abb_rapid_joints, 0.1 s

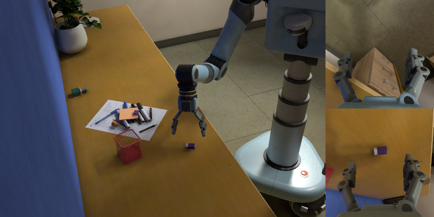R joints 31 15 94 24 -100 -12, 580 -295 58, 33 16 -93, -28 96 6, 94. L joints 53 0 63 0 -115 0, 613 241 82, -5 0 -100, 0 100 0, 104. Torso joints 370. Camera 1463 111 914, -69 -40 -60, -45 89 -7
T_ROB_R: MoveAbsJ [31.0,14.7,93.5,24.0,-100.5,-11.5], vmax, fine, tool0;
T_ROB_R: g_MoveTo 94.0;
T_ROB_L: MoveAbsJ [53.4,0.0,63.1,0.2,-114.9,0.0], vmax, fine, tool0;
T_ROB_L: g_MoveTo 104.0;
Set_torso [370.1];

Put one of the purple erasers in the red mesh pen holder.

T_ROB_R: MoveAbsJ [30.7,13.4,90.9,22.6,-97.9,-13.1], vmax, fine, tool0;
T_ROB_R: g_MoveTo 54.1;
